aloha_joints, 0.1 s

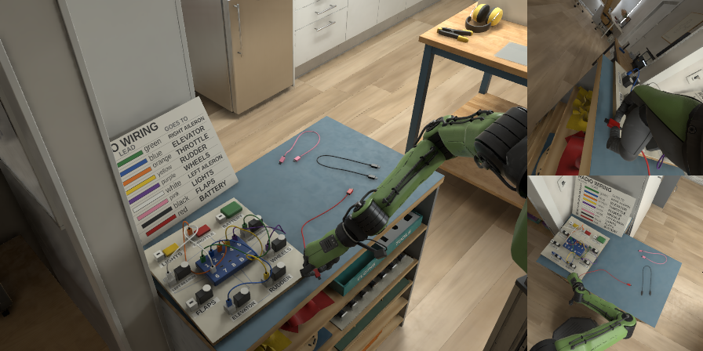R joints -36 49 116 -40 39, 347 -385 905, 12 -24 -96, 99 2 12, 2, tips 18 34 106, 19 58 108, 6 45 64, -10 42 57. Torso joints 843. Base. Camera 733 317 1941, -26 -71 -66, -92 38 -4
[-0.625, 0.863, 2.023, -0.694, 0.683, 0.02, 0.018, 0.034, 0.106, 0.019, 0.058, 0.108, 0.006, 0.045, 0.064, -0.010, 0.042, 0.057, 0.843, 0.000, 0.000, 0.000]

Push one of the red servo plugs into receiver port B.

[-0.608, 0.838, 2.020, -0.724, 0.653, 0.00, 0.018, 0.039, 0.104, 0.020, 0.053, 0.106, 0.006, 0.045, 0.064, -0.010, 0.041, 0.057, 0.843, 0.000, 0.000, 0.000]
